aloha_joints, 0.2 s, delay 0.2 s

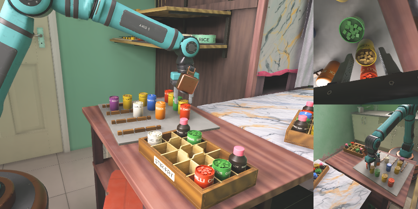R joints 9 24 87 0 69 100, 864 -121 70, 0 0 -100, 95 -32 0, 53. Camera 332 -891 347, 44 84 -31, 89 -46 2
[0.150, 0.410, 1.517, 0.002, 1.208, 1.748, 0.48]

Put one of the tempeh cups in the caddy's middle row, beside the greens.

[0.151, 0.411, 1.518, 0.002, 1.207, 1.748, 0.34]
